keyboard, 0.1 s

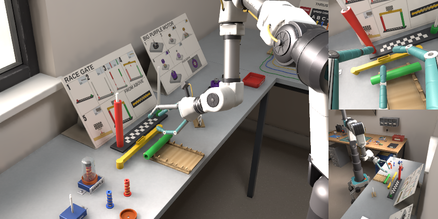R -22 810 1289, -69 56 46, 71 62 32, 47, tips 0 -30 199, 26 15 200, -26 15 199. Base. Camera 957, 0 51 86, 100 -1 0

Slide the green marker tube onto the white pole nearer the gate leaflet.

> d3 f5 s1 k3 e2 l1
